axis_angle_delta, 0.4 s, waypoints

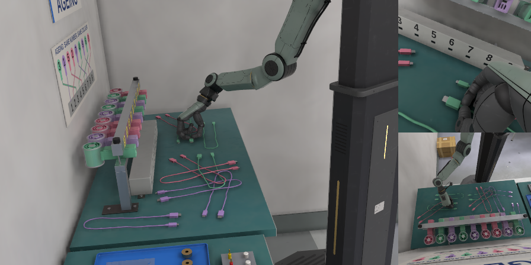R 543 266 -3, -27 15 -95, 48 88 0, 0, tips 22 45 128, 25 64 131, 8 52 89, -13 48 80. Base. Camera -916 1089 713, 80 -47 -38, -53 -84 -7

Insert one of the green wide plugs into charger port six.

position: 0.0 0.0 0.3; rotation: -0.11 0.95 0.29 0.1; thumb: 0.0 0.4 -0.2; index: 0.1 -0.5 -0.3; middle: 0.0 0.0 -0.5; ring: 0.0 0.1 -0.5
base: 0.0 0.0 0.0
